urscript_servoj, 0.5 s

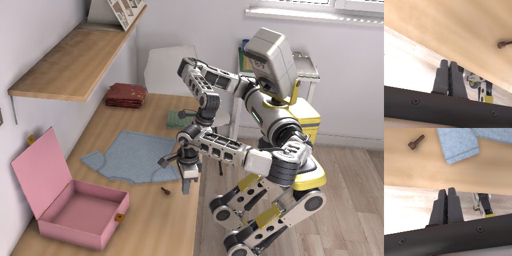R joints 110 9 -89 104 -82 90 -83, 362 41 141, 20 0 -98, -2 -100 -1, 3. L joints 122 51 -113 99 109 -90 43, 446 260 140, 0 0 -100, -1 -100 0, 4. Torso joints 230. Base. Camera 704 1232 1002, -22 -82 -53, -97 23 6
servoj([1.9131, 0.1514, -1.5544, 1.8206, -1.4266, 1.5709, -1.4544]) # right
rq_move(247) # right
servoj([2.1329, 0.8975, -1.9792, 1.7273, 1.9111, -1.5665, 0.7507]) # left
rq_move(247) # left
set_torso([0.230])
set_base([0.000, 0.000, 0.0000])

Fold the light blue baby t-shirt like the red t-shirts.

servoj([1.9135, 0.1458, -1.5554, 1.8122, -1.4214, 1.5774, -1.4588]) # right
rq_move(239) # right
servoj([2.1338, 0.9033, -1.9792, 1.7302, 1.9090, -1.5661, 0.7486]) # left
rq_move(239) # left
set_base([0.000, 0.000, -0.1968])
